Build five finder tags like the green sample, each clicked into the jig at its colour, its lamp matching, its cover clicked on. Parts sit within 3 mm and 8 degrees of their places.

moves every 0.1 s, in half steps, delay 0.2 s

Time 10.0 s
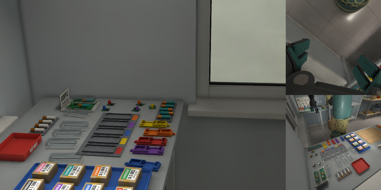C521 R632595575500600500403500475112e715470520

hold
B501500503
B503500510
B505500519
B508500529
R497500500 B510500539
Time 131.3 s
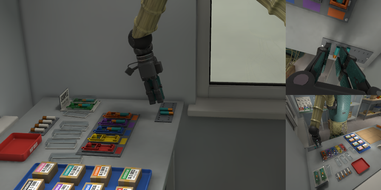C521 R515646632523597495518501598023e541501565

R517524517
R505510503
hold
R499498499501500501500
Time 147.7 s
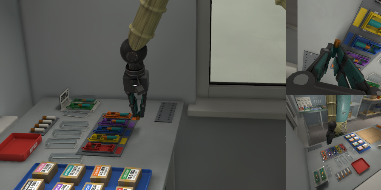C521 R491645595507597522405500531013e541488545

R449500428500594500500
R448500426499594501500
R447500429499596501500e458532444
R449504430499594501500e463532453
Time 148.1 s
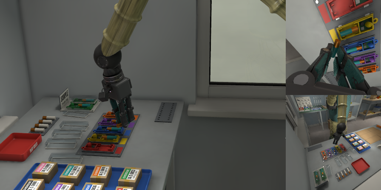C521 R478645576521597510457500590013e529494526

R455518438500582500500e465536464
R465534451499566499500e467540478
R478536472499542501500
R491530490499518501500
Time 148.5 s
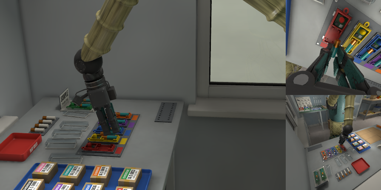C521 R470649565523597498509500600013e520503517

R500516497
hold
R501500501501500501500
hold
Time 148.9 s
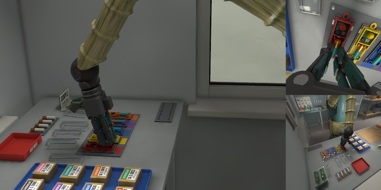C521 R468653563523597495517500598013e518506518

hold
R499502501
R499508501
R500510500
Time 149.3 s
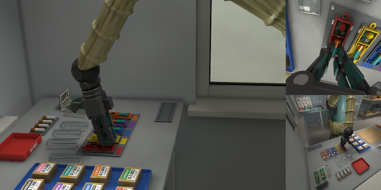C521 R468653563522597496518500598013e518506518

R500510500
R500510500
R500510500
R501510499
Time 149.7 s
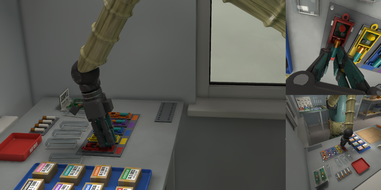C521 R468656563522597496517500598013e517508518

R501510499
hold
R500500500
hold
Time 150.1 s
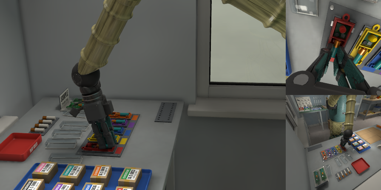C521 R468657563522597496517500598013e517508518

hold
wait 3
R501500501499502499510
hold
R500500500501500499500
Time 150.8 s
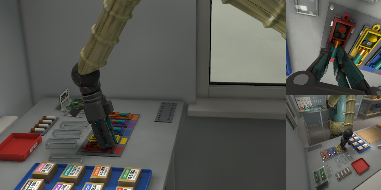C521 R468657563522597495518500598013e517508519

hold
R501490499
R500476500
R496464498500500503526
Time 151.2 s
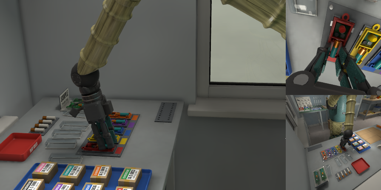C521 R468657563523597496518500598023e517508518

R486456491500498503500
R466462482501494507500
R438480469502492511500
R416494460502490517500
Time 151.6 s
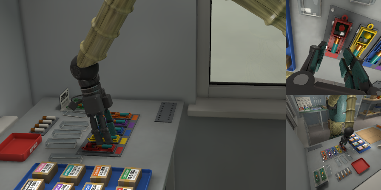C521 R466649562521598496517500599049e520503515

R404500452503488521500
R408506454502488520500e488516489
R420518459500490518500e484524501
R445528474499492514500e486524502
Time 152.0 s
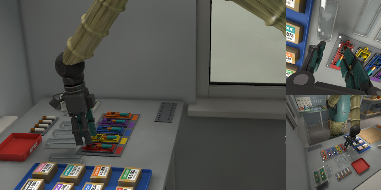C521 R448647553508600500509500600049e517506511

R471528486500496508500e488520505
R489518494
hold
hold
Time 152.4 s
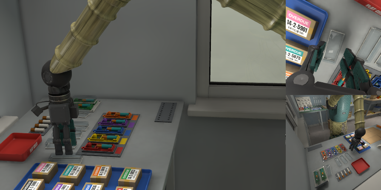C521 R437653548501600500504500600049e514511511

hold
R500506500
R500514500
R500520500
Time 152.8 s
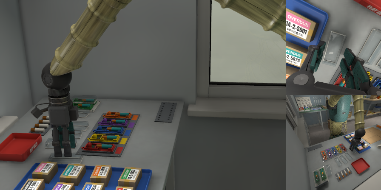C521 R437654548500600500504500600049e514511511

R501520499
R501518499
R500512500
R500506500
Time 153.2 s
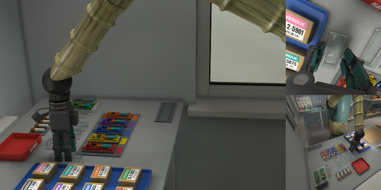C521 R437658548500600500504500600049e513514512

R500502500501500501480
hold
R500498500500500500500
hold
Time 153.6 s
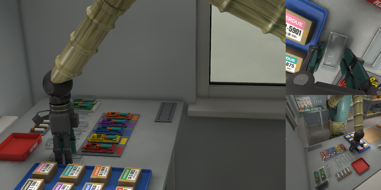C521 R437659548500600500504500600042e513514512

R500496500
R501480499
R501460499
R504440502
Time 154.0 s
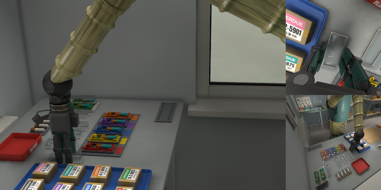C521 R437657548500600500504500600042e513513511

R511434506500502500500
R534452523500506500500
R560478540499510499500e528462526
R582496556499512499500e532462539
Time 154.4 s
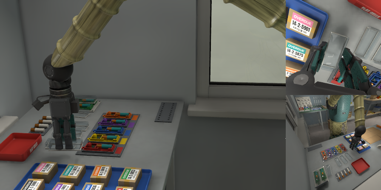C521 R443645552499600500507500600042e519504510

R593504562501514499500e530466540
R578518548501512499500e519482537
R553534533500508500500e503502530
R526540517e491516516
